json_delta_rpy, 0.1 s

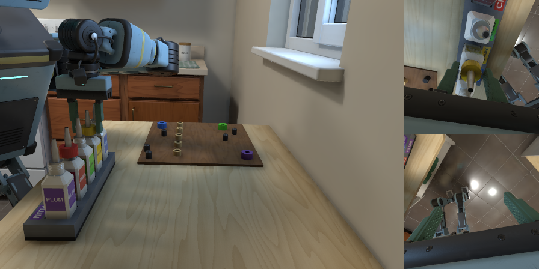R 358 -279 1041, 0 0 -100, 0 -100 0, 110. L 425 95 918, 0 0 -100, -78 -62 0, 44. Base. Camera 1062 -317 1153, -56 76 -32, 80 60 4

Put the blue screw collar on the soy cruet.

{"left": {"position": {"x": -0.4, "y": -0.1, "z": 11.8}}}
